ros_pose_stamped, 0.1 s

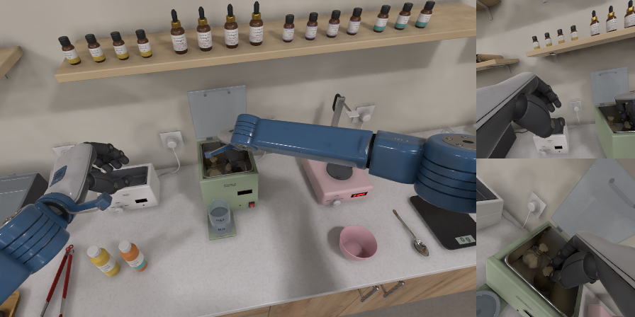R 906 149 186, 0 -3 -100, 98 18 0, 0, tips 20 56 177, 34 73 179, 9 73 179, -15 61 79, -31 60 72. L 751 441 396, 53 -33 -78, -85 -29 -45, 26, tips 21 -43 177, 30 -90 178, 6 -90 178, -18 -91 173, -39 -93 155. Camera 286 204 887, 67 -8 -74, -16 -99 -3
right_pose: {position: {x: 0.9063, y: 0.1493, z: 0.1857}, orientation: {x: 0.640, y: 0.768, z: -0.009, w: 0.010}}
right_gripper: {position: 0.0000}
right_thumb: {thumb_x: 0.0205, thumb_y: 0.0562, thumb_z: 0.1774}
right_index: {index_x: 0.0339, index_y: 0.0729, index_z: 0.1790}
right_middle: {middle_x: 0.0095, middle_y: 0.0728, middle_z: 0.1787}
right_ring: {ring_x: -0.0146, ring_y: 0.0611, ring_z: 0.0792}
right_little: {little_x: -0.0313, little_y: 0.0597, little_z: 0.0723}
left_pose: {position: {x: 0.7506, y: 0.4411, z: 0.3957}, orientation: {x: -0.734, y: 0.594, z: -0.328, w: 0.038}}
left_gripper: {position: 0.0264}
left_thumb: {thumb_x: 0.0212, thumb_y: -0.0426, thumb_z: 0.1767}
left_index: {index_x: 0.0304, index_y: -0.0904, index_z: 0.1779}
left_middle: {middle_x: 0.0055, middle_y: -0.0902, middle_z: 0.1779}
left_ring: {ring_x: -0.0178, ring_y: -0.0912, ring_z: 0.1728}
left_little: {little_x: -0.0394, little_y: -0.0935, little_z: 0.1552}

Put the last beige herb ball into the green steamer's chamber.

right_pose: {position: {x: 0.9062, y: 0.1492, z: 0.1854}, orientation: {x: 0.641, y: 0.768, z: -0.008, w: 0.010}}
right_gripper: {position: 0.0004}
right_thumb: {thumb_x: 0.0225, thumb_y: 0.0710, thumb_z: 0.1723}
right_index: {index_x: 0.0325, index_y: 0.0686, index_z: 0.1774}
right_middle: {middle_x: 0.0084, middle_y: 0.0667, middle_z: 0.1749}
right_ring: {ring_x: -0.0148, ring_y: 0.0608, ring_z: 0.0800}
right_little: {little_x: -0.0303, little_y: 0.0590, little_z: 0.0726}
left_gripper: {position: 0.0266}
left_thumb: {thumb_x: 0.0210, thumb_y: -0.0418, thumb_z: 0.1767}
left_index: {index_x: 0.0304, index_y: -0.0906, index_z: 0.1781}
left_middle: {middle_x: 0.0055, middle_y: -0.0905, middle_z: 0.1779}
left_ring: {ring_x: -0.0178, ring_y: -0.0907, ring_z: 0.1732}
left_little: {little_x: -0.0393, little_y: -0.0930, little_z: 0.1551}
